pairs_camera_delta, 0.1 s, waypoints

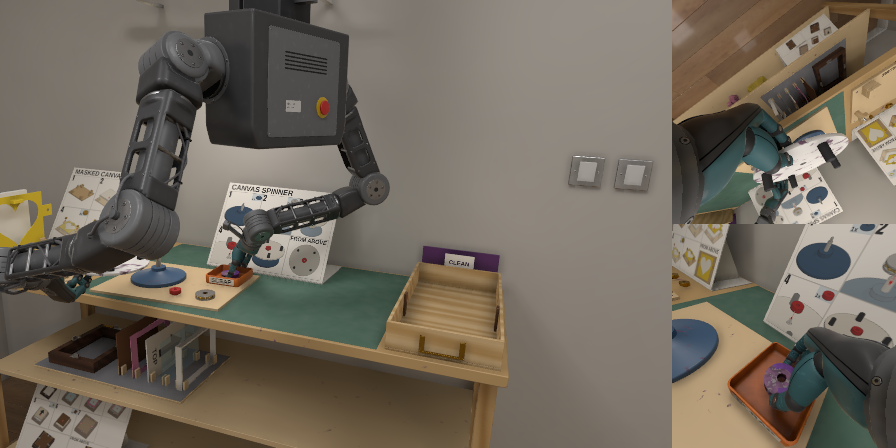R -323 150 1475, -44 89 16, -7 -21 98, 30, tips 15 16 124, 15 77 125, 6 45 63, -10 42 56. L -608 113 1156, 27 -36 90, 1 -93 -37, 0, tips 15 -39 124, 25 -53 126, 6 -54 125, -10 -43 55. Base. Camera 533, 5 -97 -23

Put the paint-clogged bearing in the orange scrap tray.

R: position x=+0 y=+5 z=+1 grip=-15 thumb thumb_x=+2 thumb_y=+26 thumb_z=-6 index index_x=+3 index_y=-26 index_z=-6 middle middle_x=+0 middle_y=+0 middle_z=+0 ring ring_x=+0 ring_y=+0 ring_z=+0 | L: position x=+0 y=+0 z=+0 rotation rx=+0.2 ry=+0.0 rz=+0.0 thumb thumb_x=+8 thumb_y=-43 thumb_z=-28 index index_x=-7 index_y=+23 index_z=-12 middle middle_x=-2 middle_y=+18 middle_z=-10 ring ring_x=+0 ring_y=+0 ring_z=+0 | base forward=+0 left=+0 turn_left=+0.0
